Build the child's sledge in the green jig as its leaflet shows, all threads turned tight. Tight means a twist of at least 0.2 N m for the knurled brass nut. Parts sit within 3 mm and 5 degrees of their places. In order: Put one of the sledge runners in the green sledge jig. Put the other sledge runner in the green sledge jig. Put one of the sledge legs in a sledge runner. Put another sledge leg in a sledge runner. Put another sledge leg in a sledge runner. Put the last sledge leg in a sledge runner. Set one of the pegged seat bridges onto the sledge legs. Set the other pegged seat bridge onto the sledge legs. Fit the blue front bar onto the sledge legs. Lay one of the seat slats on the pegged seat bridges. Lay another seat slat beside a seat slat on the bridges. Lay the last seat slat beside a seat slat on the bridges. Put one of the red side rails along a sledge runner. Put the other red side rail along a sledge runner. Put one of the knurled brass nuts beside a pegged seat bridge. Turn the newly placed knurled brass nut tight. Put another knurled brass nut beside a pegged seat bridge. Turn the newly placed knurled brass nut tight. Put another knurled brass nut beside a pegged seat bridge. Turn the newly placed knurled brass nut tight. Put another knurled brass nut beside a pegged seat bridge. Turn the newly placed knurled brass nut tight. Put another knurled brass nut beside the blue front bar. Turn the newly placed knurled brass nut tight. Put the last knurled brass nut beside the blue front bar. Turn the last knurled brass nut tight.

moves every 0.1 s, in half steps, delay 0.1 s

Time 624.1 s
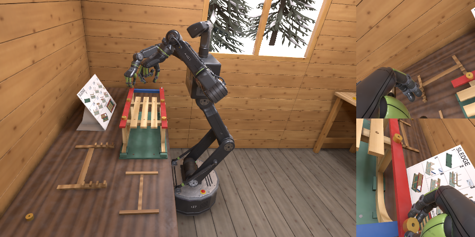C529 R422653648501600500447501415019t515530624i524564625m506564625r490541557l478541552e484589721 L473589499500600500596500528033t516477624i524429626m507429625r490460566l479461560e549586475

R504496498500562500500e504480498
R504498498500566500500e496504497
R503498496501572502500e489526497
R502496499501580502500
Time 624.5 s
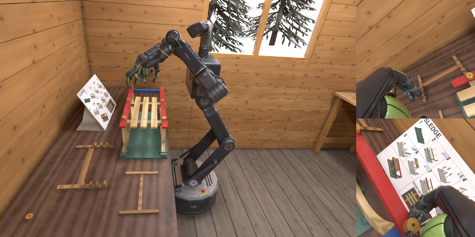C529 R422653648500600500414500449019t514530624i524563625m506564625r490542556l478542551e486585721 L473589499500600500596500528033t516477624i524429626m507429625r490460566l479461560e549586475

R502496499500588500500
R499498498502602499500
R499498498502612499500
R499496498500616500500e433492411
